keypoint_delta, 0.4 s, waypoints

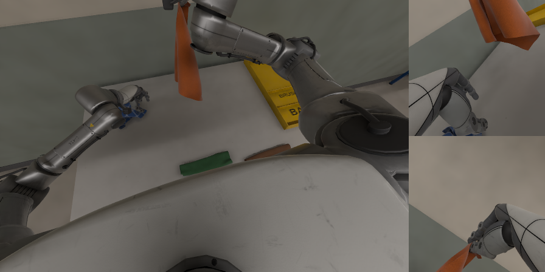R -65 175 522, -24 76 60, -24 -64 73, 0, tips 17 42 135, 26 52 135, 6 52 136, -11 47 60. L -285 524 421, 9 98 15, -28 17 -95, 27, tips 14 -21 134, 16 -81 136, 7 -47 80, -11 -44 71. Base. Camera 1461, 0 90 44, 100 0 0

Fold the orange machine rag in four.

R500500500t503522492i497490496m500491495r500500500 L500500500499501496501499504t500501500i500500500m500500500r500501500 B500500500
